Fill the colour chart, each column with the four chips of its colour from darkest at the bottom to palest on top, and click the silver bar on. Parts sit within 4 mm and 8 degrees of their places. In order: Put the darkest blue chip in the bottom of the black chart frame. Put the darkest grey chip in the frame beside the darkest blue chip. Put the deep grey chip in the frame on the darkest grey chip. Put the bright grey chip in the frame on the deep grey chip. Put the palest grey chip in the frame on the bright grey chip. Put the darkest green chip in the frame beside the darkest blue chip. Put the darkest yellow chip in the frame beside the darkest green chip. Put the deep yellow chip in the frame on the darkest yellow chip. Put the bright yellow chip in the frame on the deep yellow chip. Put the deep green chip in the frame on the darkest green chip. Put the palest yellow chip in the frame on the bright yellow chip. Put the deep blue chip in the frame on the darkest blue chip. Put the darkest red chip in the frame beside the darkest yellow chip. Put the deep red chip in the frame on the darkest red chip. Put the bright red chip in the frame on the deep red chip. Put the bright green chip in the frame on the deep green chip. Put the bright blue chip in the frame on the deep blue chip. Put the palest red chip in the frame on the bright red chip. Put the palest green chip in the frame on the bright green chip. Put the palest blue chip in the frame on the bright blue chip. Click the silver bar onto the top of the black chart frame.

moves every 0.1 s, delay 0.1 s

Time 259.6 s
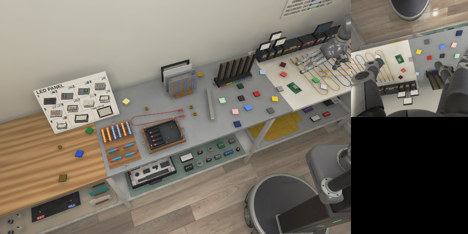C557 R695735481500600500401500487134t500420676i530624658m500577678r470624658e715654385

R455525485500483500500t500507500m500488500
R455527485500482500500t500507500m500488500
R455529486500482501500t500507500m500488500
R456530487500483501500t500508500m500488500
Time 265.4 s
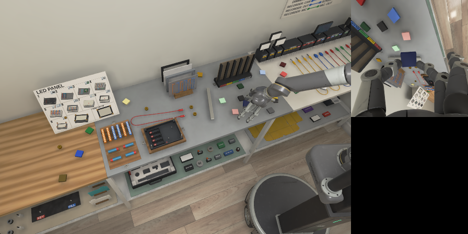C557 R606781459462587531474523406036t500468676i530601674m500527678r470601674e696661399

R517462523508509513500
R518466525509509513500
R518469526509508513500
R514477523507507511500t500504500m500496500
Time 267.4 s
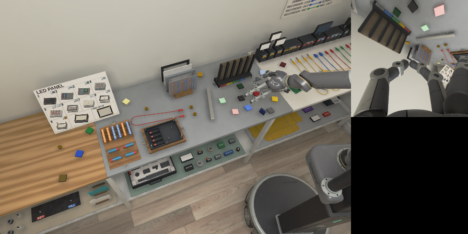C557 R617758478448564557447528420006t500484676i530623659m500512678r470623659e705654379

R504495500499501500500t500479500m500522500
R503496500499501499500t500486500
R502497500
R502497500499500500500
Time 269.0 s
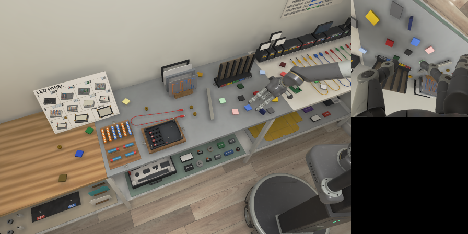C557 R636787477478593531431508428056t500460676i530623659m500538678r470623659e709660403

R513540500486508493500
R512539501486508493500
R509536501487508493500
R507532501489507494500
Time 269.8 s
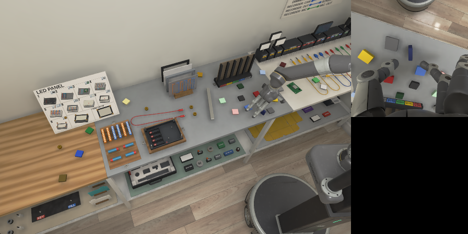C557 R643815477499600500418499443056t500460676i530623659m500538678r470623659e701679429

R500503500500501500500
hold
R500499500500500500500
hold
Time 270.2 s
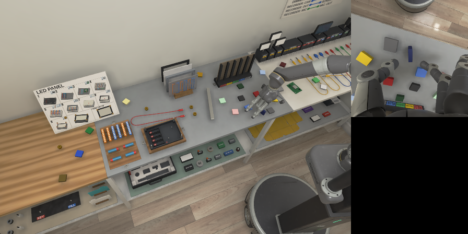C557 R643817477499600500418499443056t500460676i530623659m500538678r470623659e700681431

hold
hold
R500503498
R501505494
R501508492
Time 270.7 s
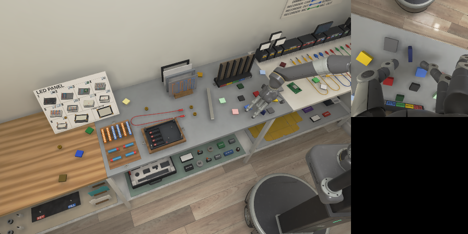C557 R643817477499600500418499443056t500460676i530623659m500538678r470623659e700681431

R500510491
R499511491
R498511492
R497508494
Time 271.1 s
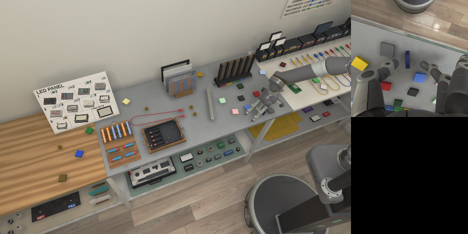C557 R643821473499600500418499443056t500460676i530623659m500538678r470623659e699681431

R496505495
R495502495
R494501495
R494500495
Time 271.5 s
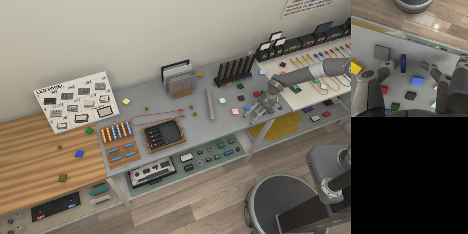C557 R641824470499600499418499443056t500460676i530623659m500538678r470623659e697682431

R494500495
R494499496
R494499496
R496496498500501500500
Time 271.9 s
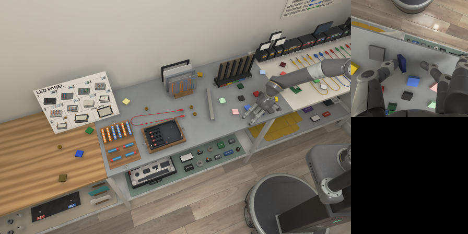C557 R639824468499600500418499443056t500460676i530623659m500538678r470623659e695682431

R499492500500502500500
R500488503500503500500
R501487505500504500500
R500489506500504500500
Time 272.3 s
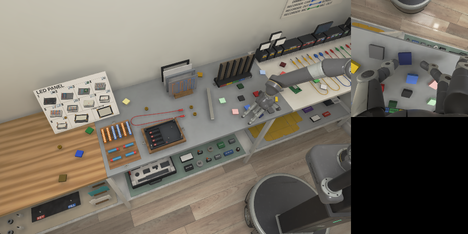C557 R638821468499600500416499445056t500460676i530623659m500538678r470623659e695681429

R500492505499503500500
R500495504499502500500
R500497503
hold
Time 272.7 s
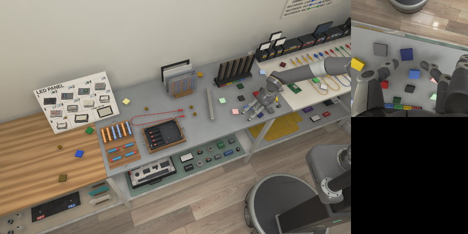C557 R638817470499600499414499450056t500460676i530623659m500538678r470623659e696680429

hold
hold
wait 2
R502506501501501500500
R504513502
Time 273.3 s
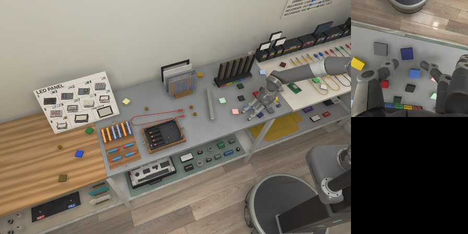C557 R638817471499600499413499450056t500460676i530623659m500538678r470623659e696680429

R503518502500501500500
R502521501t500504500m500496500
R501518501t500505500m500495500
R500513500t500505500m500495500
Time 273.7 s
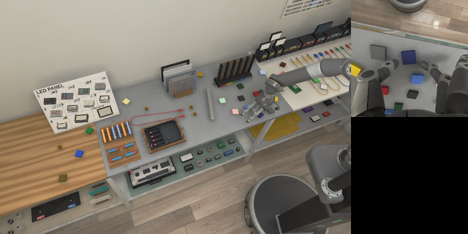C557 R639825471500600499413499451053t500461676i530623659m500537678r470623659e694683432

R500508500t500505500m500495500
R500506500t500505500m500495500
Rt500505500m500495500
Rt500505500m500495500
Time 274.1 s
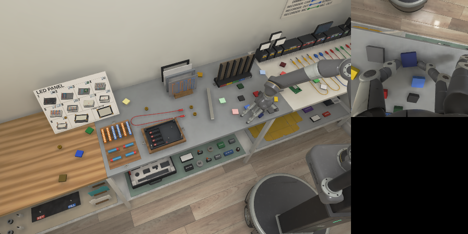C557 R639828472500600500413500451042t500465676i530623659m500531678r470623659e693685433

Rt500505500m500495500
Rt500506500m500495500
Rt500502500m500499500
Rt500504498i500500499m500495498r500500499
Rt500506498i500496503m500493497r500496503
Ri500493505m500492498r500493505
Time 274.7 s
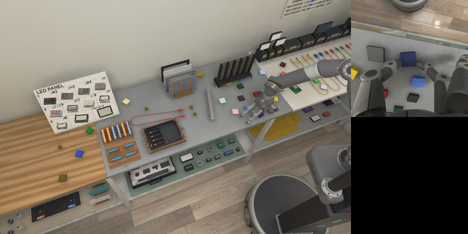C557 R639828472500600500413500451038t500467676i530622659m500527678r470622659e693685433

R500502499i500495504r500495504
R500497499500500502500i500498502m500494499r500498502
R500490499501499502500i500499500r500499500
R500478499504498503500t500506499m500493498
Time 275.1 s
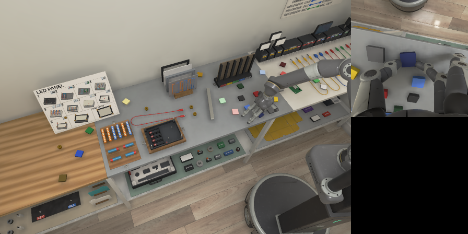C557 R639828472499600500413500451036t500467676i530611668m500526678r470611668e693685433

R500469499507497504500i500499501r500499501
R501461500511495505500i500494504r500494504
R501456501513494507500
R502452502514494508500i500499500r500499500
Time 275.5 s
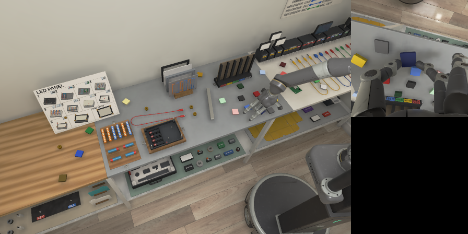C557 R639815472493599511415500447036t500468676i530611668m500527678r470611668e698674423

R502450504515494509500
R501449506515494510500
R502449508515495510500
R502449511515496511500
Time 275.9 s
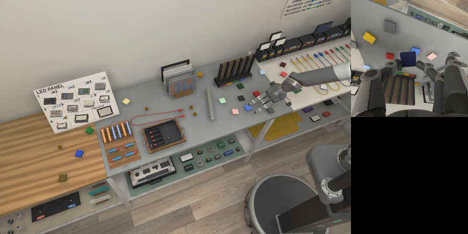C557 R639793474478592532421502439036t500468676i530603673m500527678r470603673e707661403

R501452513514497511500
R500463513511498508500
R500474512508499506500e503496482
R499478512507500506500
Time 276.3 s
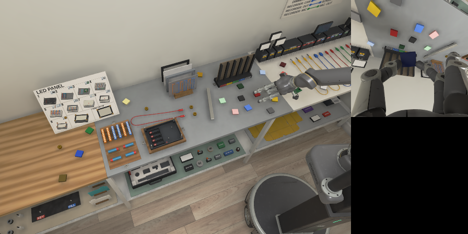C557 R639772479463580548423503436036t500468676i530604673m500527678r470604673e714654388

R499477512508500506500
R500474520510500508500
R497469530513501511500
R495474538513502511500e508503517
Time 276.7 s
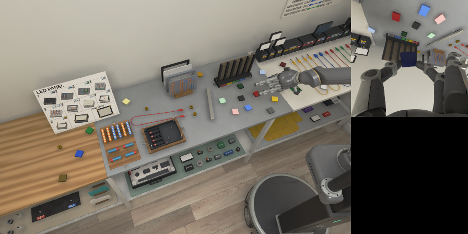C557 R639761486456569557423503436036t500468676i530604673m500527678r470604673e716654384

R492485540513503510500e504507529
R491494543514504510500
R490504545514505511500
R488512546515506511500
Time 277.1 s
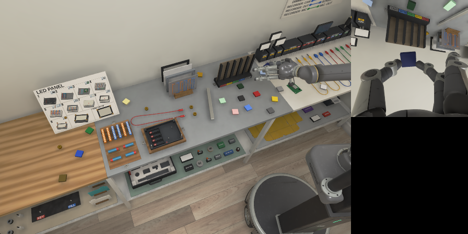C557 R635752504449548571420503441036t500468676i530604673m500527678r470604673e718657395

R488518545515507510500
R487522542515508509500e479537558
R486524540515509509500e465540551
R484525537515508508500e460544546
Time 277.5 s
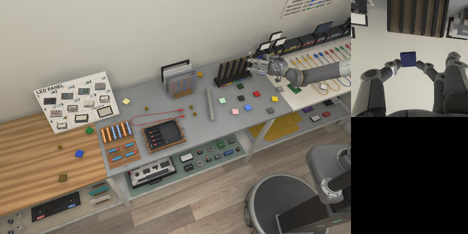C557 R630758525452524584413502450036t500468676i530604673m500527678r470604673e714670420

R485524533514508507500e467547542
R487521528512507506500
R490518522509505504500
R492514515506503503500
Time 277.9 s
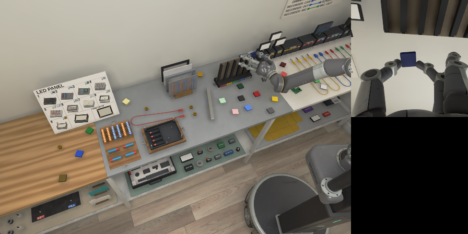C557 R625767540461502592408501461036t500468676i530604673m500527678r470604673e701689438

R494509509504502502500
R497505505
hold
hold
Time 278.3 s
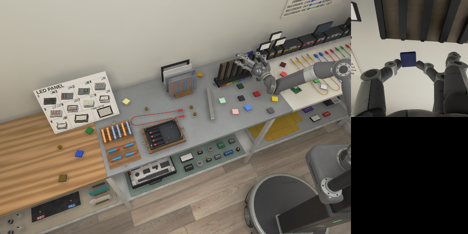C557 R622771545464494593407500464036t500468676i530604673m500527678r470604673e697698444

hold
hold
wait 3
R498503502
R495506505
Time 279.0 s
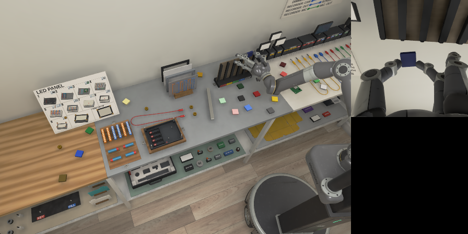C557 R622771545464495593407500464036t500468676i530604673m500527678r470604673e697698444

R494508506501499500500
R495507505
R496508505
R495507505
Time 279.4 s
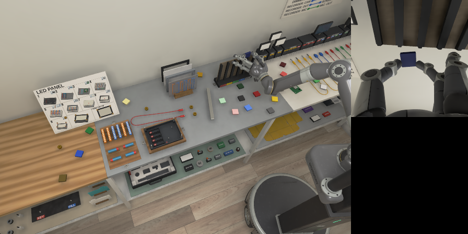C557 R620775548463494593407501463036t500468676i530604673m500527678r470604673e695702446

R497507503
R499505500
R499503499
R498501499499499502500
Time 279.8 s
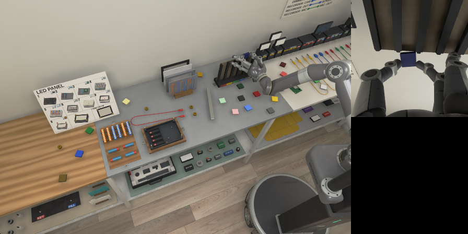C557 R618777549463494593407501463036t500468676i530604673m500527678r470604673e694705447

R500501501497499508500
R503501502496499512500
R502501502497500508500
R500501502
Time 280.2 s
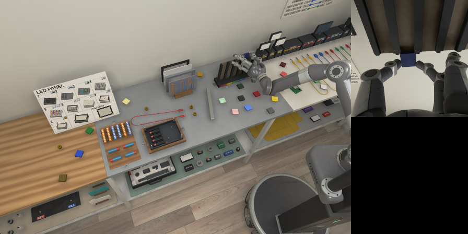C557 R619778549463493593408488463036t500468676i530604673m500527678r470604673e696706448

R499502502499500500500
R500503501498500499500
hold
R500500500
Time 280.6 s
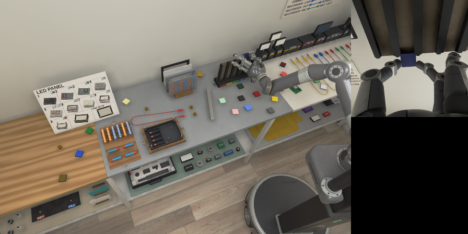C557 R619779550463496593408487463036t500468676i530604673m500527678r470604673e696707448

hold
R500500500
hold
hold
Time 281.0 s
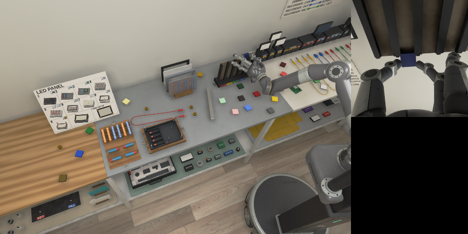C557 R619779550463496593408487463036t500468676i530604673m500527678r470604673e695707448

hold
R500501500
R500502500t500504499i500506496m500494498r500506496
R500503500t500501500i500502499m500498500r500502499
Rt500499500i500500501m500501500r500500501
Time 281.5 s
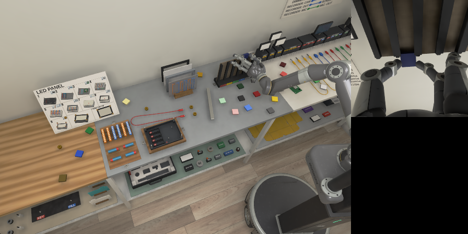C557 R619780550463496593408487463036t500468676i530604673m500527678r470604673e695707448

Rt500498500m500502500
R501500498t500497500m500503500
R504496491498499500500t500496500m500504500r500501500
R507490484496498499500t500493500i500510493m500510500r500510493e512478491
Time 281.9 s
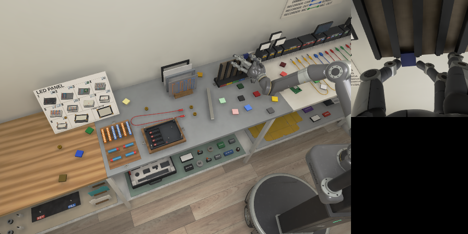C557 R619780550463496593408487463040t500466676i530603673m500529678r470603673e695707448

R509485477492497497500i500515490r500514490e515464483
R510484473488495496500t500496500i500517488r500516488
R510482470485494495500i500512490r500513490
R511480468484494494500i500507494r500508493
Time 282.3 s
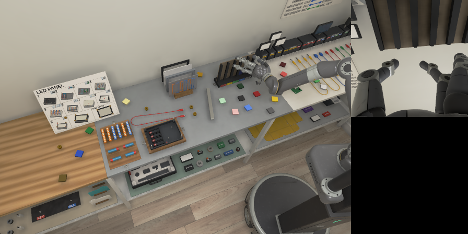C557 R622775540459508591409486460055t500460676i530617664m500538678r470616664e701693441

R510478467483495494500i500505496r500504496
R509478467483496493500
R507478467483496492500r500505496
R504479468483496492500r500505496
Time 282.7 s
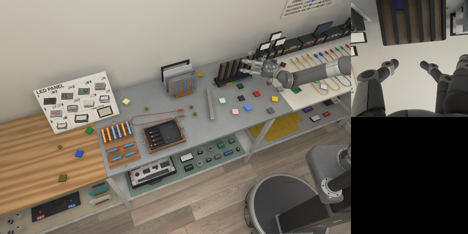C557 R627766526454532583411485457056t500459676i530623659m500539678r470619662e707672422

R500483473486498494500
R497489479489499495500r500503497
R495493482490499495500
R495494484491499495500
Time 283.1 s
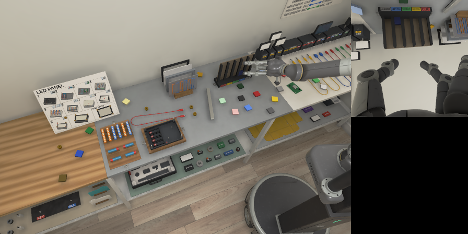C557 R627760513455552573411485456056t500459676i530625657m500539678r470624658e706661404

R494499488493500496500
R493505494494500497500
R493510497494500497500
R495509497495501497500
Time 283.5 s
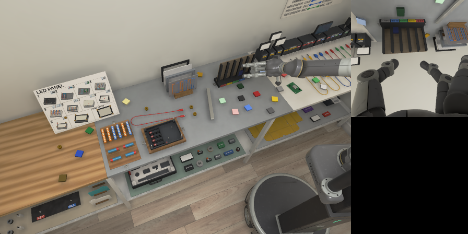C557 R624760508458562566411485457056t500459676i530625657m500539678r470625657e699659396

R494508495495501497500
R493508496495501498500
R492516498493501496500
R491526499489502494500
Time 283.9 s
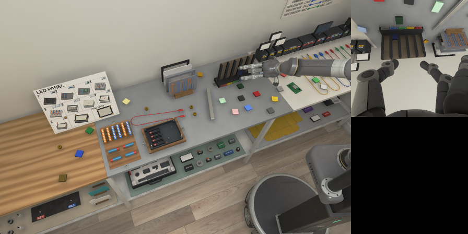C557 R622764506461569561410485459056t500459676i530625657m500539678r470625657e690660394

R488532500486503492500
R490536501485504492500
R492537501485506492500e459529512
R494537502485507492500e461532514
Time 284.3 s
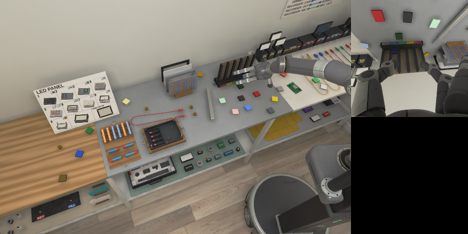C557 R617778506471583547407488465056t500459676i530625657m500539678r470625657e673669396

R494536501485506493500e467534519
R496536502485507493500e473535522
R497536502485508494500e477537525
R497536502486508495500
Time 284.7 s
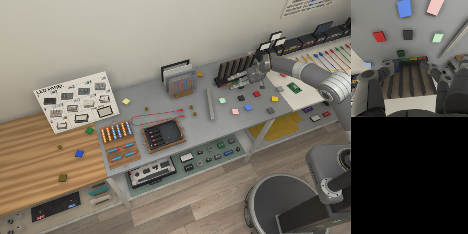C557 R615794506486595529403492478056t500459676i530625657m500539678r470625657e658684404

R498535502486508495500
R499531502487508496500
R499525502490506497500
R499520501492504498500
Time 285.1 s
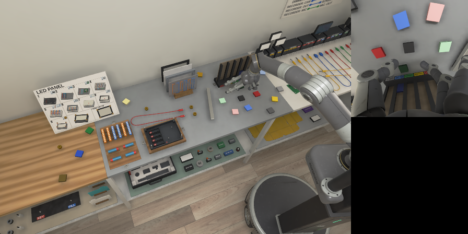C557 R614809506497599509400497492056t500459676i530625657m500539678r470625657e651701416

R500515500494503499500
R501510501497502500500
R500505500
hold
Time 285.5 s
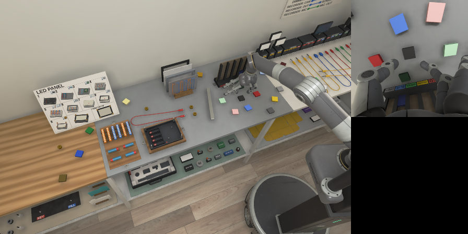C557 R614816506499600500400499497056t500459676i530625657m500539678r470625657e650709422

R500499500500500500500
hold
hold
hold
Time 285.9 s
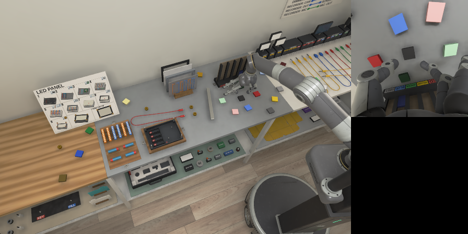C557 R614817506499600500400499497056t500459676i530625657m500539678r470625657e650710422

R500507499500498500500
R500514499500495500500
R500519500499494500500
R500520500499494500500t500505500m500496500
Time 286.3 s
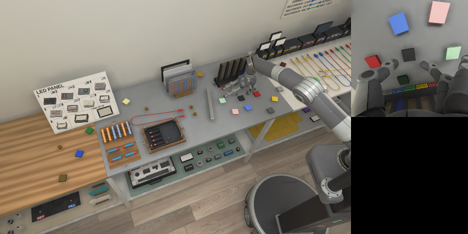C557 R614821506499600500400499492056t500459676i530625657m500539678r470625657e650711423

R501517500m500495500
R500513499501499501500t500505500m500495500e496506500
R500508500t500506500m500495500
R500505500t500506500m500495500
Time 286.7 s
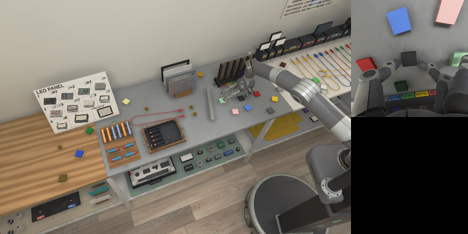C557 R614828506499600500401499488047t500464676i530625657m500534678r470625657e650715424

Rm500495500
Rt500506500m500495500
Rt500506500m500495500
Rm500495500
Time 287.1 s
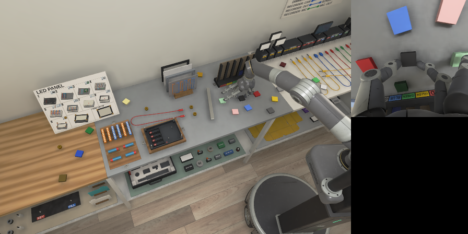C557 R615828506499600500401499488038t500467676i530625657m500528678r470625657e649715424

Rt500503499i500499500m500497499r500499501
Rt500505498i500496504m500492497r500494505
Ri500493506r500493506
Rt500507498i500492506r500492506
R499502499i500492506r500492506
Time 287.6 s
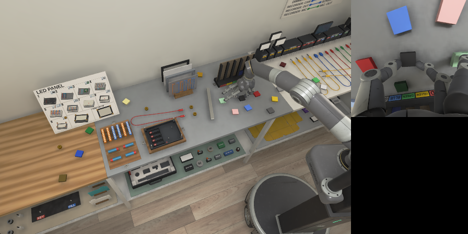C557 R615828506499600500401500488036t500467676i530620661m500526678r470619661e649716424

R499497499i500492506m500494499r500492506
R499490499501500501500i500492505r500492505
R501479500505499502500i500492505r500492505
R502470499509499503500i500492505m500492498r500492505
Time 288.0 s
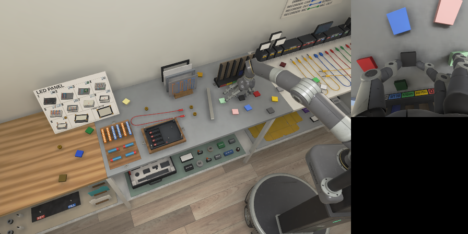C557 R614825506499600502401499487036t500469676i530609669m500527678r470609668e649714423

R503463498512499503500i500492504r500493504
R503460498514498503500r500494503
R504457498516498503500e506458463
R506455499517498504500e508460461
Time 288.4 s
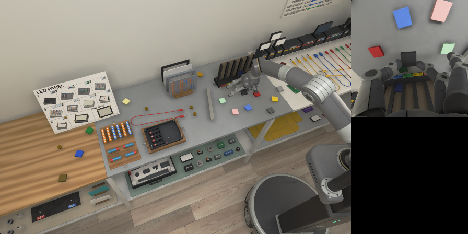C557 R615809506493598521401496484036t500469676i530600673m500528678r470601673e652697413

R507454499518498504500e513462462
R509455499518498504500e516466465
R511456499517498503500e518469467
R512456500517499503500e519472470
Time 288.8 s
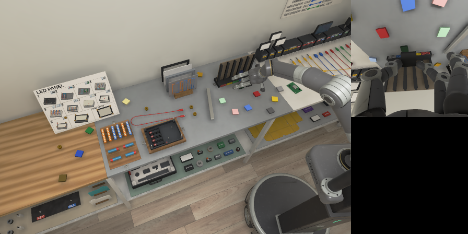C557 R619788506485588546402494480036t500469676i530600673m500528678r470600673e658680396

R514457502518498504500e521475472
R516459502518498504500e523478475
R519460504518498504500
R521462508518498504500
